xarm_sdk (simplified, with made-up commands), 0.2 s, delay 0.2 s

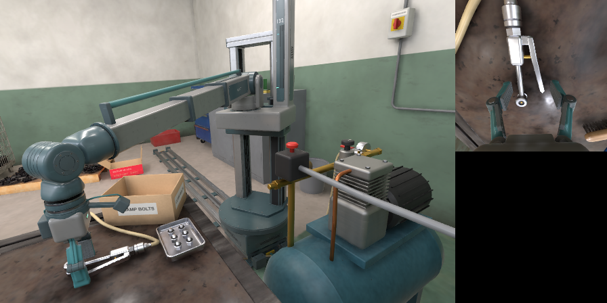R 985 77 24, 1 0 -100, 60 80 0, 70. Base. Camera 1162 543 366, -82 -49 -29, -50 86 -7
arm.set_servo_cartesian([984.9, 77.2, 23.6, 179.9, 0.4, 143.0])
arm.set_gripper_position(621)
base.move(0.0, 0.0, 0.0)

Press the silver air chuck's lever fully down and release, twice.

arm.set_servo_cartesian([985.1, 77.1, 19.7, 179.9, 0.4, 143.1])
arm.set_gripper_position(266)
base.move(-0.1, -0.2, 0.0)
